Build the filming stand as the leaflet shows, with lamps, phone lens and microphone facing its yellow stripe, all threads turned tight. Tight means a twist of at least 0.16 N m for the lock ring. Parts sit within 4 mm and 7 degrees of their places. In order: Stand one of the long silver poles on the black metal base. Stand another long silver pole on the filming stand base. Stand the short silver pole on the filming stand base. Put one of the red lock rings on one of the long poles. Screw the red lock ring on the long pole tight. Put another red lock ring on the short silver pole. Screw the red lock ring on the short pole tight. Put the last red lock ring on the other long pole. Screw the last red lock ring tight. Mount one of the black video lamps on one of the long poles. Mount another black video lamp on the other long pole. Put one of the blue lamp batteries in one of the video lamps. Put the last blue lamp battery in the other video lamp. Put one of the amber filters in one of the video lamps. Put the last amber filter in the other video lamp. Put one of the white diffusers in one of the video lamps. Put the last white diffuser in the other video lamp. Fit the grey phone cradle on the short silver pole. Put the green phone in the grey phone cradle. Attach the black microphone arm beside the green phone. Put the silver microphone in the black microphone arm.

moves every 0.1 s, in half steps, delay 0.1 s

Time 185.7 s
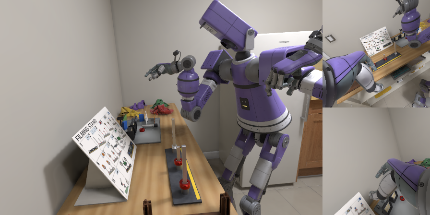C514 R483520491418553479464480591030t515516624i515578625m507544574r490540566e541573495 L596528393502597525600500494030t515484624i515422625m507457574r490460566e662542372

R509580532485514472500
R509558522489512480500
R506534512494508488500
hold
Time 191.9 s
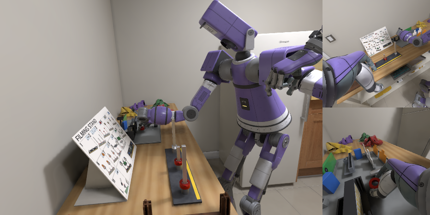C514 R459611549453581536561500579020t515522624i516571625m507544564r490541557e540578510 L596528393502597525600500494030t515484624i515422625m507457574r490460566e662542372

R523478467500466500500
R536464453502448500500t501513497r500501499e586550509
R544454440502434500500t501515497i501486497e596552549
R546452436502428500500t502518496i502483496e585542585
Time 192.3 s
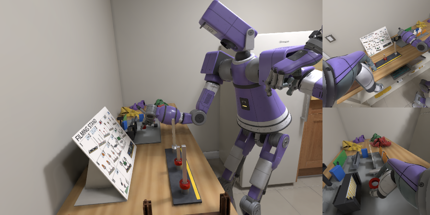C514 R464605541445581521536500593021t515522624i516570625m507545562r490542556e551585510 L596528393502597525600500494030t515484624i515422625m507457574r490460566e662542372

R546452432500426500500t502521495i502480495e568526610
R548452430500424500500t502523494i503478493e550512620
R546452430500424500500t502525493i503476492e539502603
R546452430500424498500t503526492i504475491e533496579
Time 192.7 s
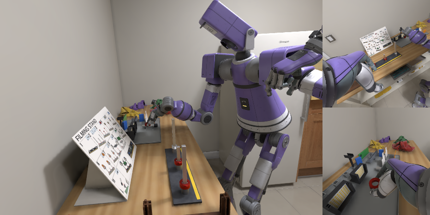C514 R474595525441580491483499599020t515522624i515570625m507545562r490543556e566591531 L596528393502597525600500494030t515484624i515422625m507457574r490460566e662542372

R544450430500422498500t502525493i504476493e526490565
R542450431500424500500t502524493i504477493e514486564
R540450433500424500500
R540450431500424500500t502522494i503478494
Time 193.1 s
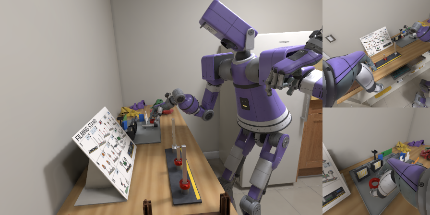C514 R483584509455581462434498575020t516523624i515570625m507545562r490543556e572589545 L596528393502597525600500494030t515484624i515422625m507457574r490460566e662542372

R540450431498424500500i503479494
R538452431498426500500t501521494e464472547
R538448429498424500500t501520495i503480494e446460554
R538448429498424500500t501519495e433454544
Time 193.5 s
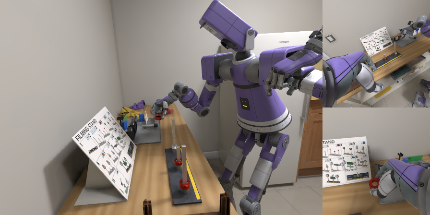C514 R493574493481581444405498530020t515523624i515570625m507545562r490543556e568585556 L596528393502597525600500494030t515484624i515422625m507457574r490460566e662542372

R538448427498424500500
R536448425498424500500
R536448427498426500500t502521495i503479494
R536450427498428500500
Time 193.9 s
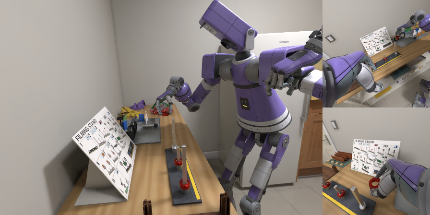C514 R503564478512581442403498476020t515523624i516570625m507545562r490543556e553576561 L596528393502597525600500494030t515484624i515422625m507457574r490460566e662542372

R534458431500432500500
R522486449500448500500
R511514468498468498500
R506530486498486498500
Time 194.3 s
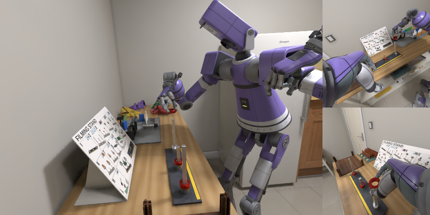C514 R510559465535581453422498437020t515522624i516570625m507545562r490543556e538570555 L596528393502597525600500494030t515484624i515422625m507457574r490460566e662542372

R500532496t502515496i501485496r500501500
R498522500t501509498i500491498
hold
Rt501510498i500490498
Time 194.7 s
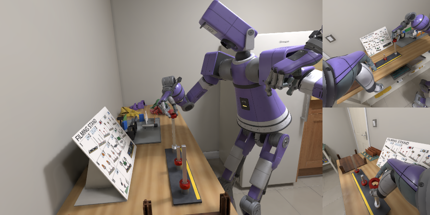C514 R511564464537581454425498434021t516522624i516570625m507545562r490543556e541572554 L596528393502597525600500494030t515484624i515422625m507457574r490460566e662542372

Rt501512498i501488498
Ri501488497
R500504500
R500508498
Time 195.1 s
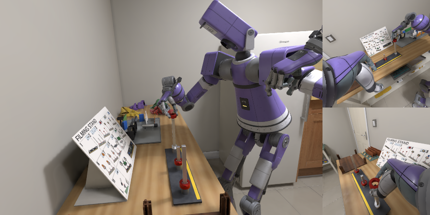C514 R511564464537581454424497435021t516522624i515570625m507545562r490544556e541572554 L596528393502597525600500494030t515484624i515422625m507457574r490460566e662542372

R500510498502500500500
R500510498
R500510498
R500512498502500500500
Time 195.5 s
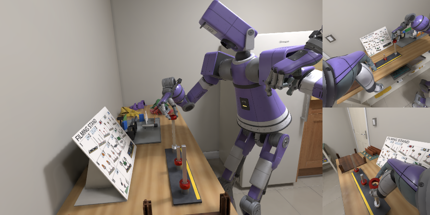C514 R511566464537581455424498435021t516522624i515570625m507545562r490544556e541572554 L596528393502597525600500494030t515484624i515422625m507457574r490460566e662542372

R500512500
R500510500
R500510500
R500510500
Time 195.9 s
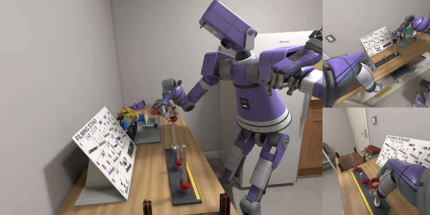C514 R511568464537581455424499435021t516522624i515570625m507545562r490544556e542573555 L596528393502597525600500494030t515484624i515422625m507457574r490460566e662542372

hold
R500502500
hold
hold
R500514498500486502500e500502494
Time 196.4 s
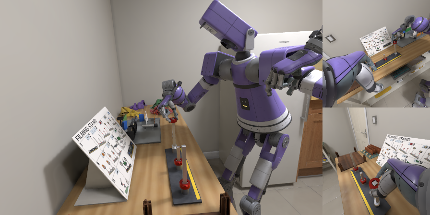C514 R511570464537581455424499435021t516522624i515570625m507545562r490544556e543573555 L596528393502597525600500494030t515484624i515422625m507457574r490460566e662542372

R498530498500468502500e494500490
R496544496500450500500e483496485
R494554494500438500500t500515497i502486497e471492473
R496560494500432500500t500518496i503483496e465490459
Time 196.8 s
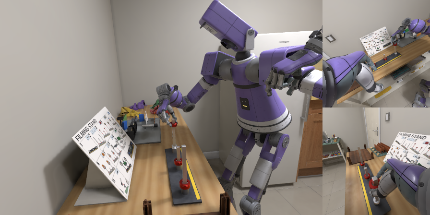C514 R511577464547582467445498416021t516522624i514570625m507545562r490544556e541573553 L596528393502597525600500494030t515484624i515422625m507457574r490460566e662542372

R498558494500434500500t500521495i503481495e464490447
R498560494500432500500t502523494i504478494
R498560492500434500500t503525493i504476492
R500560492500434502500
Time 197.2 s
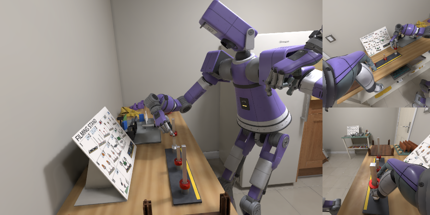C514 R510590463558581494492498400020t514522624i516570625m507545562r490544556e534571542 L596528393502597525600500494030t515484624i515422625m507457574r490460566e662542372

R500556494500438502500i502476492
R500548496500454502500
R500536498500476502500
R500520500500492502500
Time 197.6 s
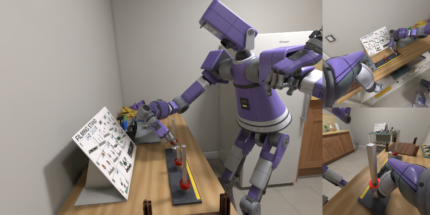C514 R510601463556581516529498404020t515522624i515570625m507545562r490544556e527567528 L596528393502597525600500494030t515484624i515422625m507457574r490460566e662542372

Rt502521494i503480494
Rt502512497i502489497
Rt501509498i501492498
hold
